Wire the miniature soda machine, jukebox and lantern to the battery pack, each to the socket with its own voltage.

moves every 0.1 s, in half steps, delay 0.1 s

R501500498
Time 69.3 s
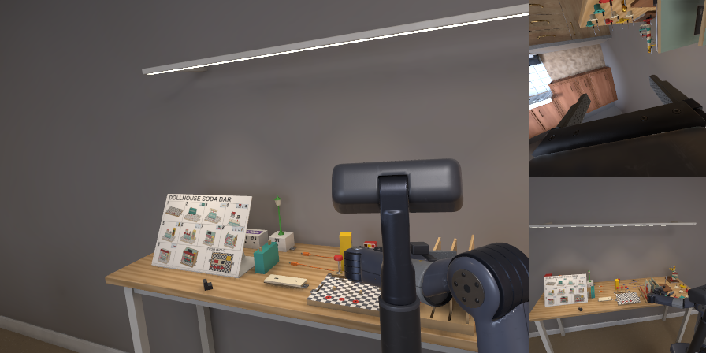C510 R603597468600507499501510600110e578573394

R501496498
R501490498e500492500
R502482497e500480500
R502474497e500472500
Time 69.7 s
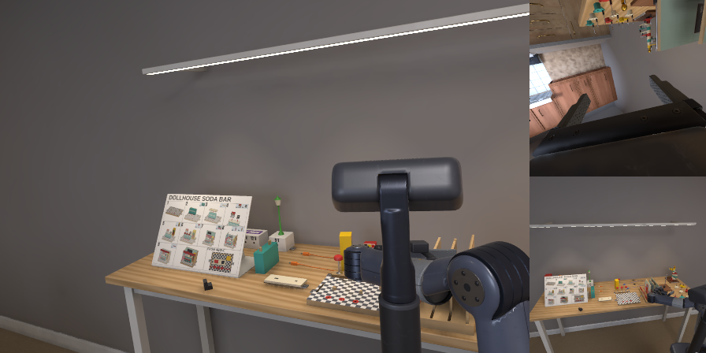C510 R603596468600507499501510600110e578572394

R501466498e500466500
R501456498e500460500
R501450498e501456498
R503448500e501458498
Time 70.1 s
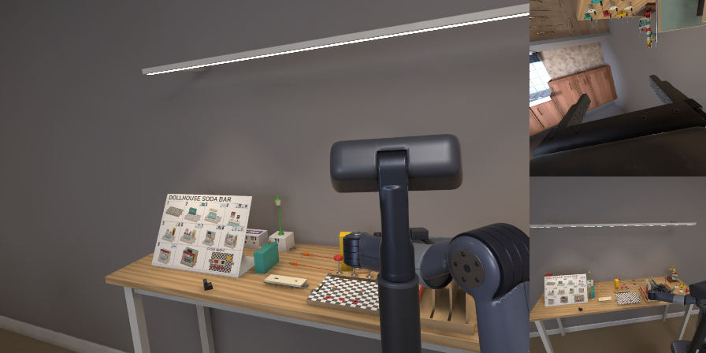C510 R603586468600507499501510600110e579563394

R503452500e501458498
R502458497e500458500
R502456497e500458500
R501460498e500460500
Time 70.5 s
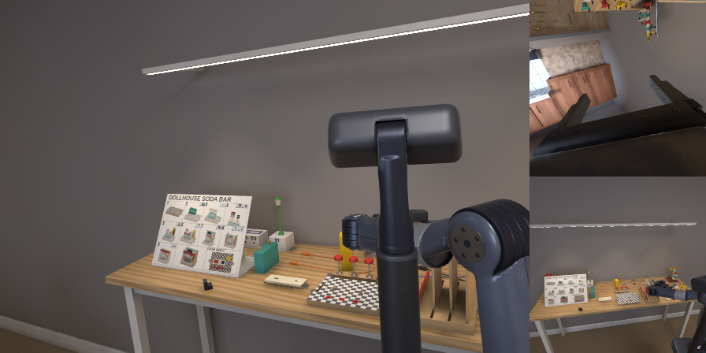C510 R603577468600507499501510600110e579556394

R501460498e500460500
R501460498e500458500
R502458497e500458500
R502458497e500458500
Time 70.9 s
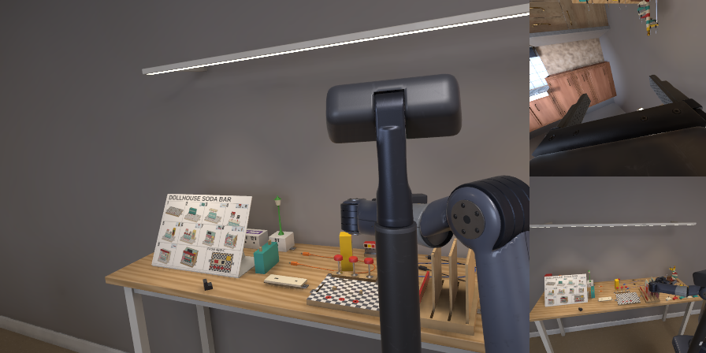C510 R603568468600507499501510600110e579547394

R501458498e500458500
R501458498e500458500
R501458498e500458500
R502456497e500458500
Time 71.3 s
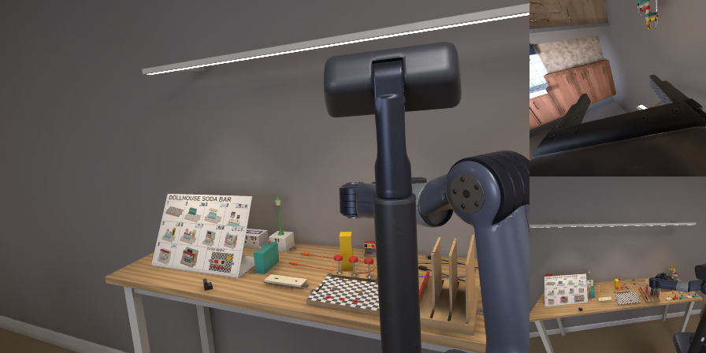C510 R603559468600507499501510600110e579538394

R502458497e500458500
R504458498e500460500
R503460500e500460500
R501460498e500460500
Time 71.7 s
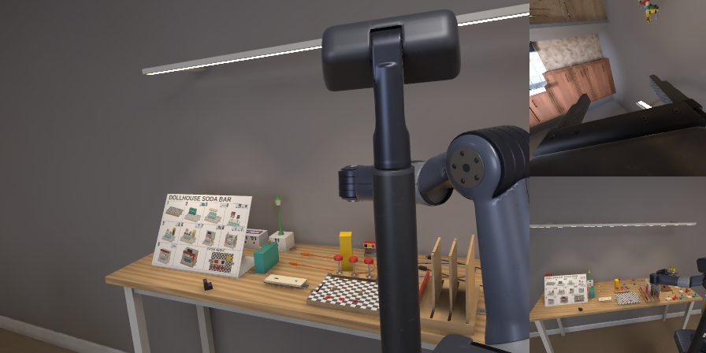C510 R603550468600507499501510600110e579528394

R501460498e500460500
R502460497e500460500
R502458497e500458500
R502456497e500458500
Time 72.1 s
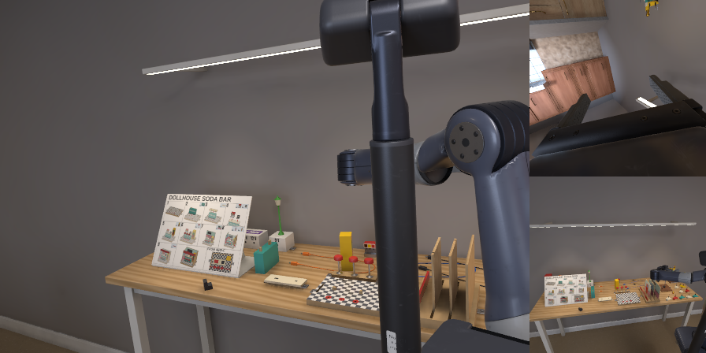C510 R603541468600507499501510600110e579520394

R501456498e500458500
R501458498e500458500
R501460498e500458500
R502466497e499458502
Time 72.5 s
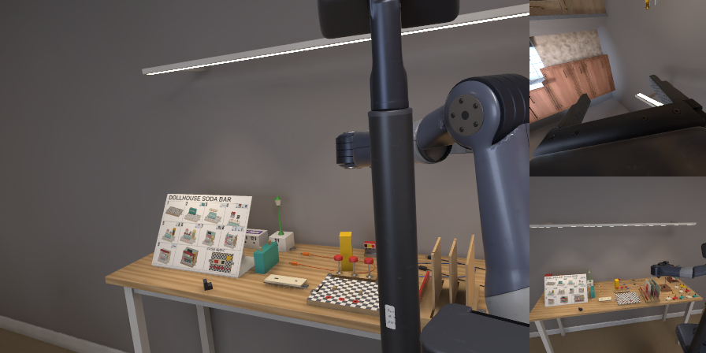C510 R603532468600507499501510600110e579511394

R504474498e499462502
R504482498e499476502
R501490498
hold
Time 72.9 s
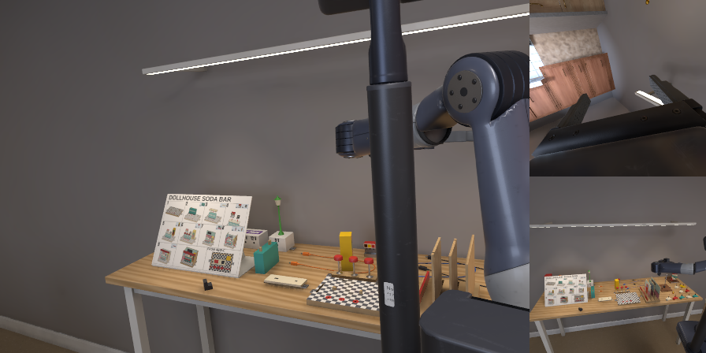C510 R603527468600507499501510600110e578503394

hold
hold
hold
B500503500
B501508501
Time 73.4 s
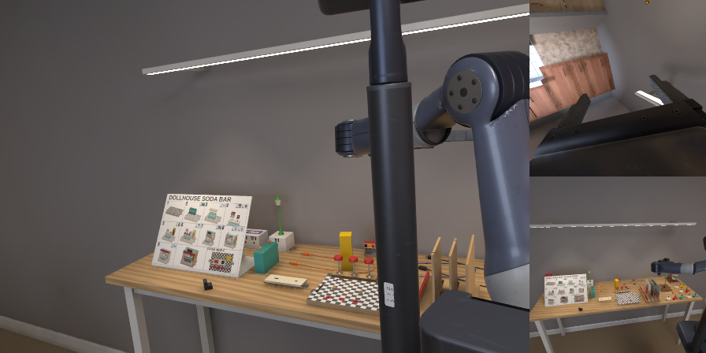C510 R603527468600507499501510600110e578503394

B502513502
B503517503
B503522503
B503526503
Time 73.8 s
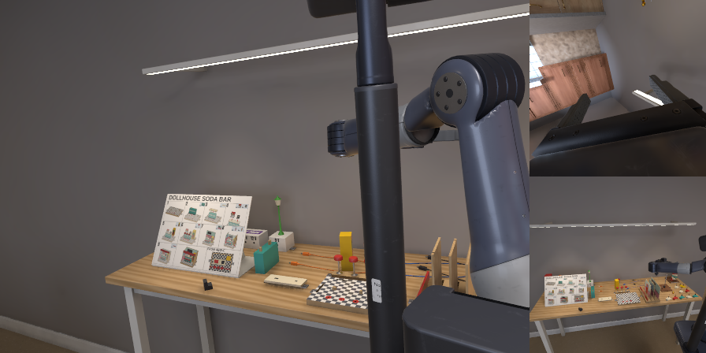C510 R599527473600507499500510600110e575503398

B504530504
B505535505
B506539505
B506543506
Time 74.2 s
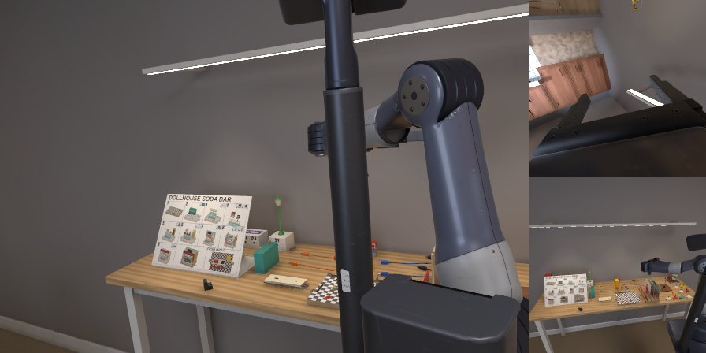C510 R588527483600507501499510600110e566503408

B506547507
B507551507
B507553507
B507556508
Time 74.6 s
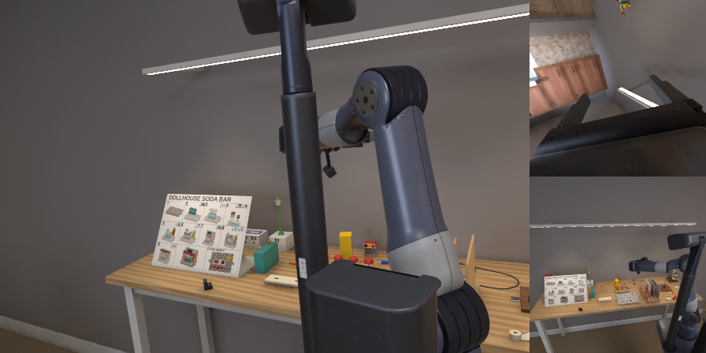C510 R572527500600507503497510599110e552503423

B508559508
B509562508
B509565509
B509567510
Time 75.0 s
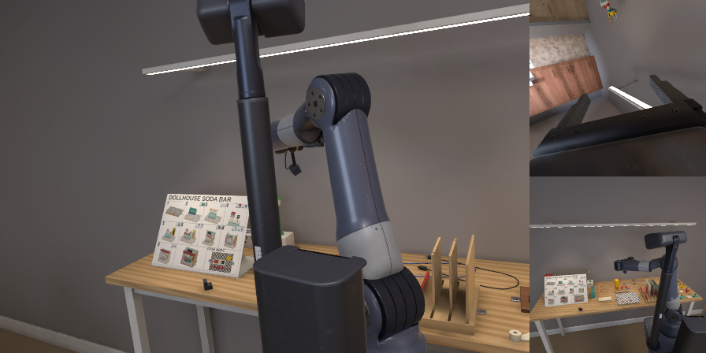C510 R552527520600507505494510599110e534503443

B509569510
B509572510
B509573510
B510573510
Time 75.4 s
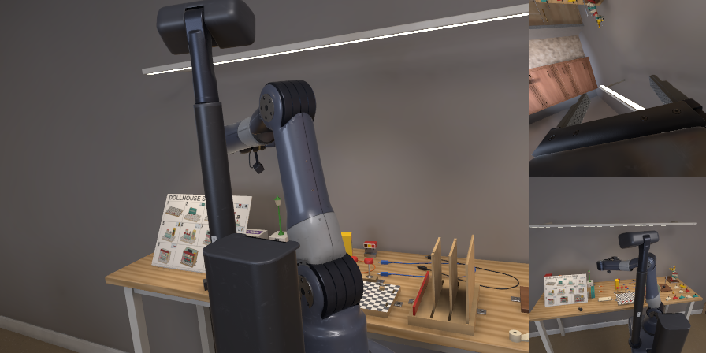C510 R527527543599507508491510599110e512503464

B510573510
B510573510
B510576510
B510575510
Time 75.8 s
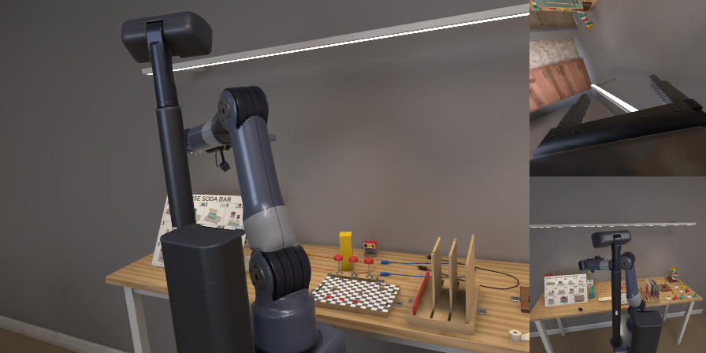C510 R497527569599507511488510599110e482503492

B510575510
B510574510
B509572510
B509572510
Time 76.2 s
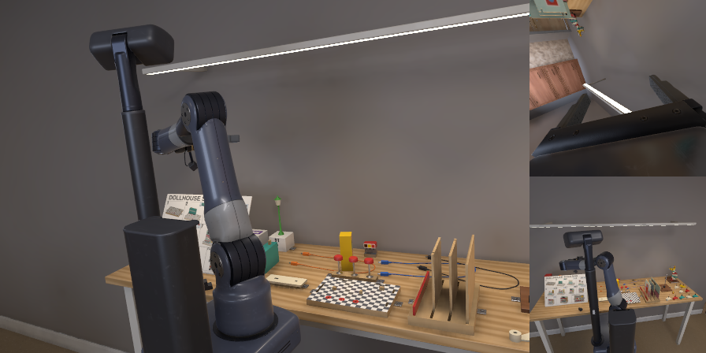C510 R473527588599507514485510598110e463503509

B509569510
B509568510
B509566509
B509562508
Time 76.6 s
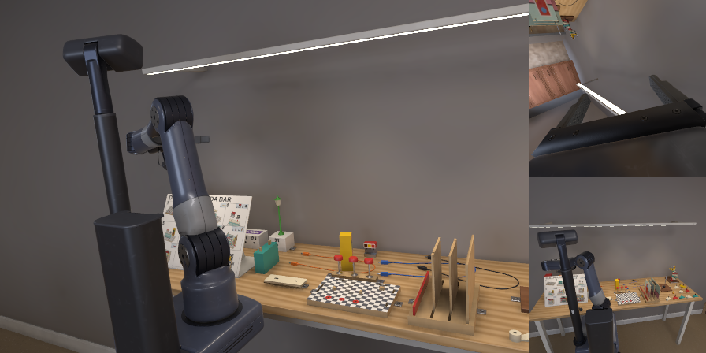C510 R447527608598507517482510598110e439503529

B508560508
B507557508
B507555508
B507550507
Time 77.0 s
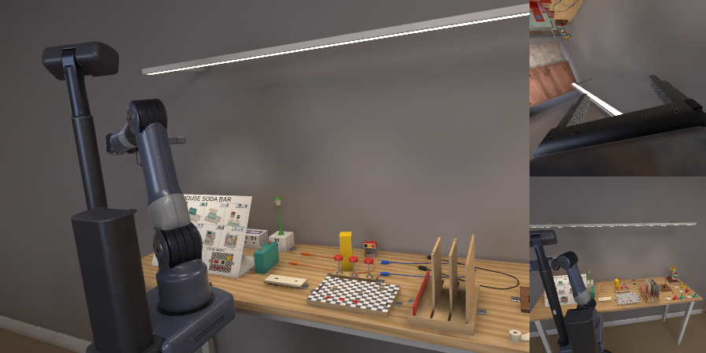C510 R424527625598507519480510597110e418503545

B507546506
B506543506
B505539505
B505535505
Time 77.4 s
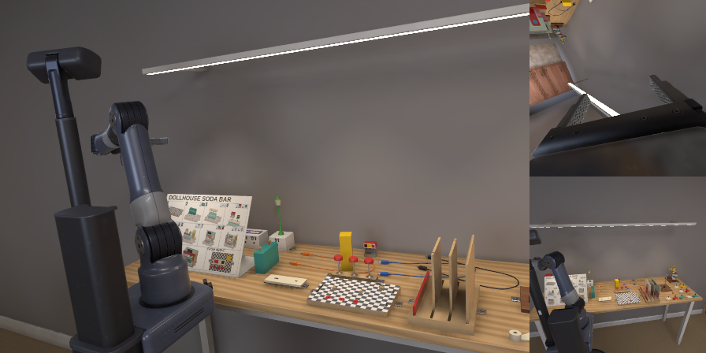C510 R407527637597507521478510597110e401503558

B504530504
B504526504
B503522503
B502517502
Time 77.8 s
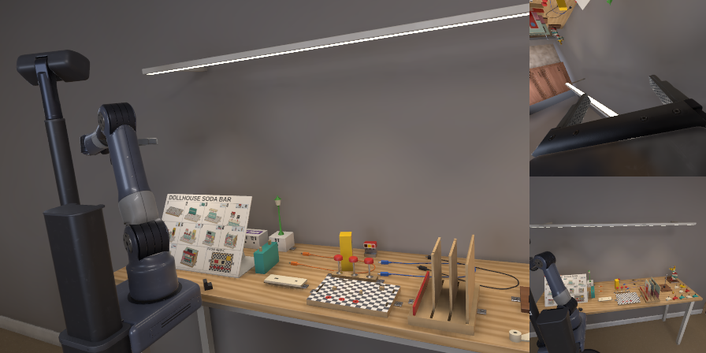C510 R395527645597507522477510597110e390503566

B502512501
B501507501
B500503501
hold
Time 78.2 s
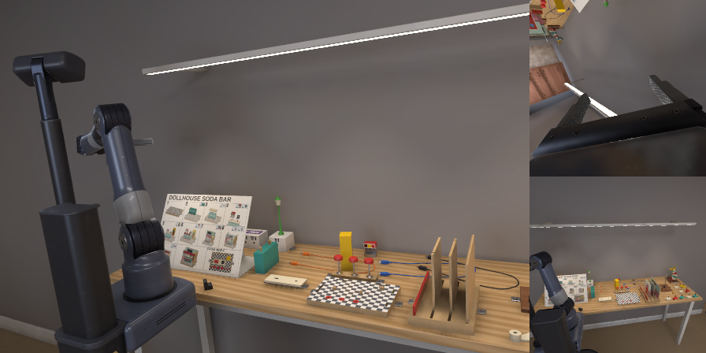C510 R391527648597507523477510597110e385503570

hold
hold
R518504503500500500497
R540512507500500500488
R563530512
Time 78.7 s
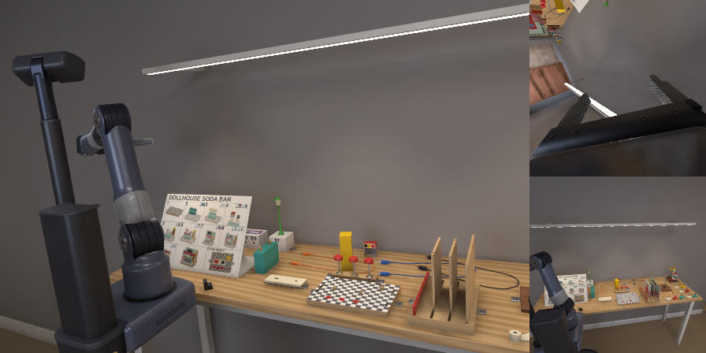C510 R393528648597507523476510597103e386503570

R581550515500500503490
R587568517501502506500
R585578516500506513493
R573578512500514527500
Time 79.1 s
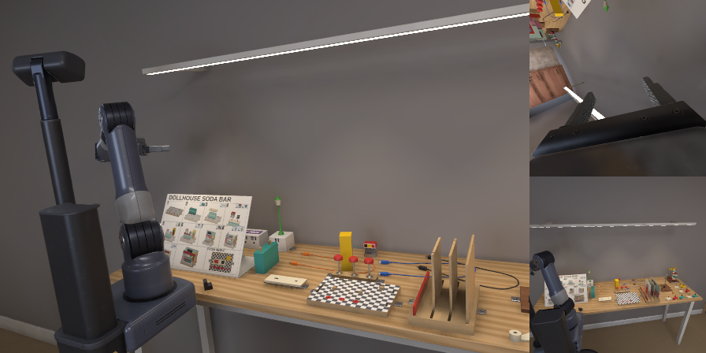C510 R407538651597508522477509597088e389502570

R564570505499522544495
R550560502500530560500
R540552500502534568496
R534548501502536571500
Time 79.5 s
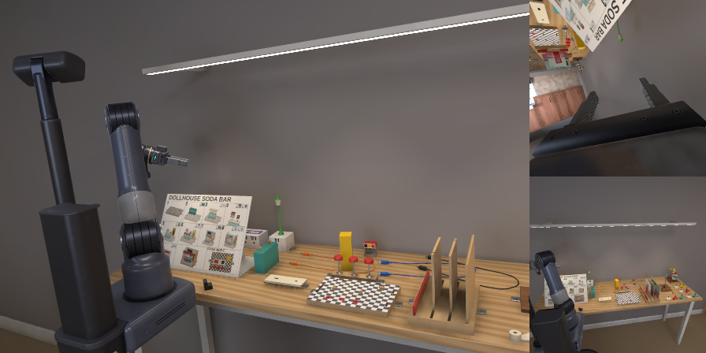C510 R421553654592538507491504599077e392503574

R532548501502536571495
R529546501500536570500
R528544503500536570496
R526540505502536571500
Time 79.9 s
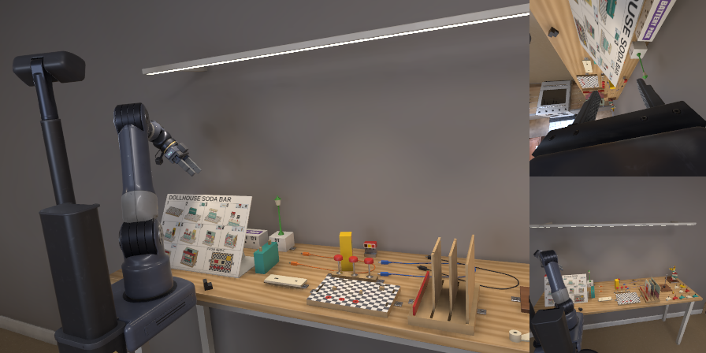C510 R428564654559579486516506599068e397504579

R524538505502534571496
R524538505502536571500
R524534508500536570495
R523530509502536571500
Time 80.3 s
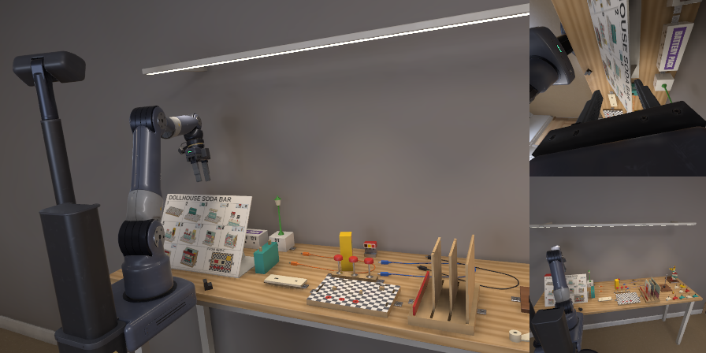C510 R434572656506597478535519592060e408508588

R523528509503536570496
R523524509502534568500
R523522512501532563500
R517514510500524547500
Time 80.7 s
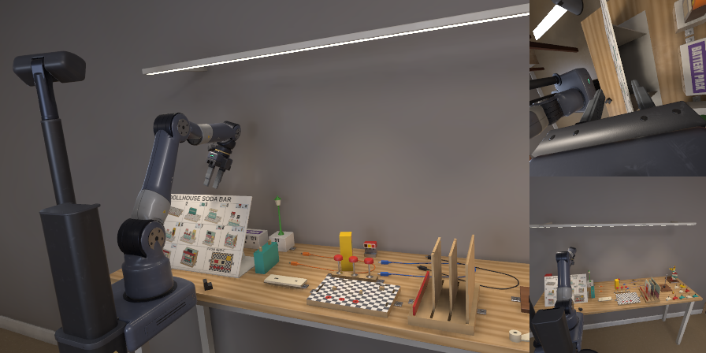C510 R439578659452586484543539581051e425516596

R511508506502516531500
R504502501502508514500
R500500497
hold
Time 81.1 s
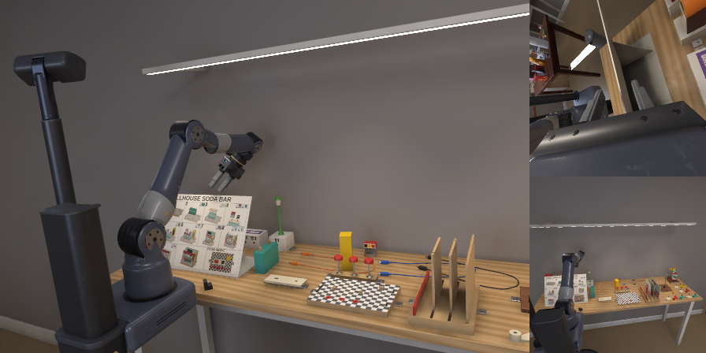C510 R442581661430571492542550576051e434521599

R497498498500500500500
R497500498500500500496
R492508497
R482518497500500500500
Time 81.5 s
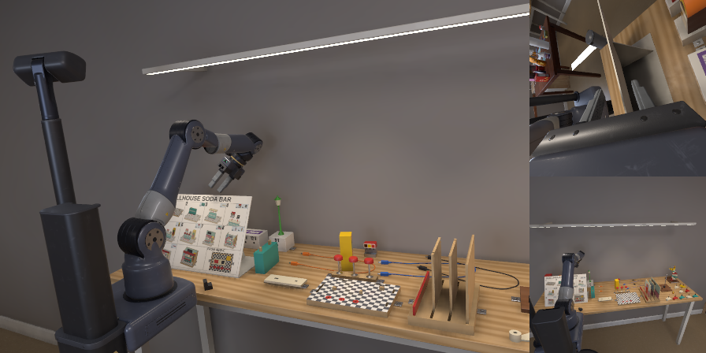C510 R441581660430571492542550576048e434521599

R471530499500500500496
R462538497
R462538494500500500496
R468532493
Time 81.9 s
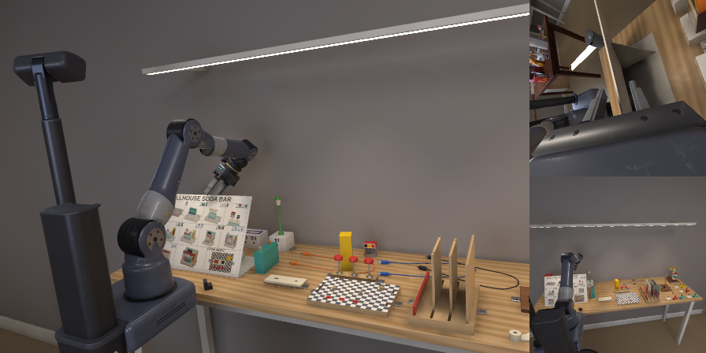C510 R435588660430571492542550576040e432520599

R478522496500500500496
R487512498
R494506498500500500496
hold
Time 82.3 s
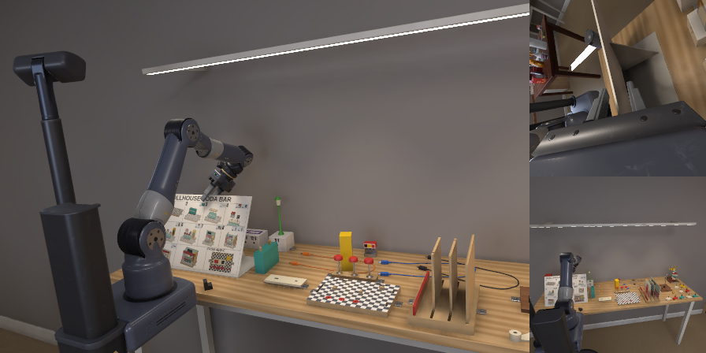C510 R431593660430570491542551576032e430520599

R500498497500500500496
hold
R500498497500500500496
hold
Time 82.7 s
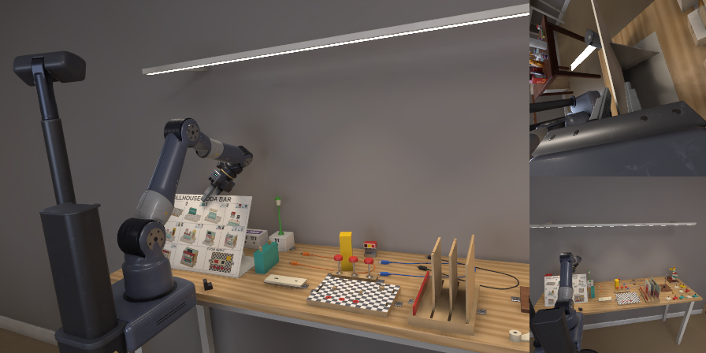C510 R430593660430570491542551576024e430520599

R500498497500500500496
hold
R500498497500500500496
hold
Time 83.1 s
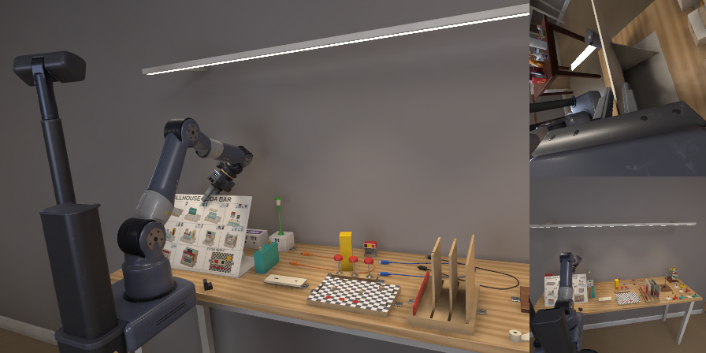C510 R430593660430570491542551575016e430520599

R501500498500500500496
hold
R500498497501500498497
R500498497
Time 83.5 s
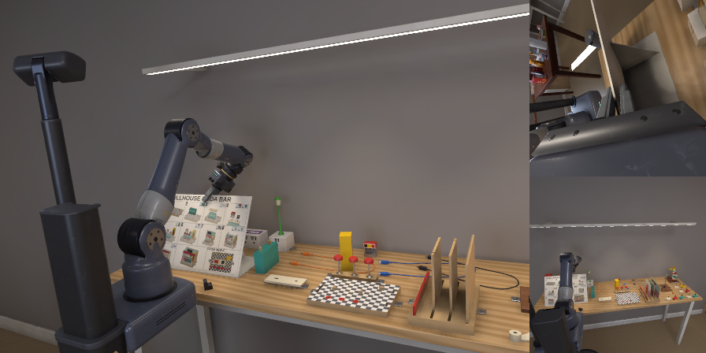C510 R431593660430571491542551575007e429520599

R498500499500500500497
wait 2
R500500497
hold
R500500497499500502505
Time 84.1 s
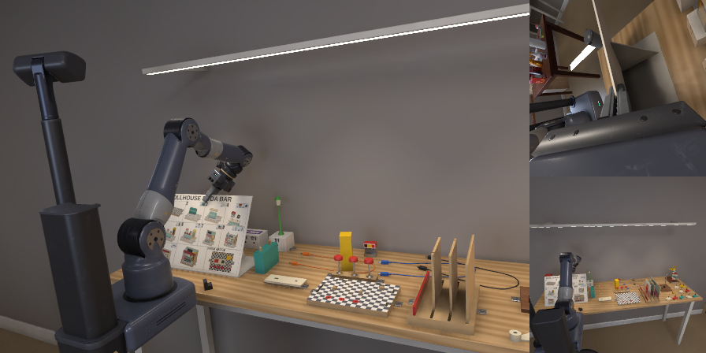C510 R431593660430571492542550576003e429519599

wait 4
R500494497
R500488497
R498478493
R492472487
R484476471
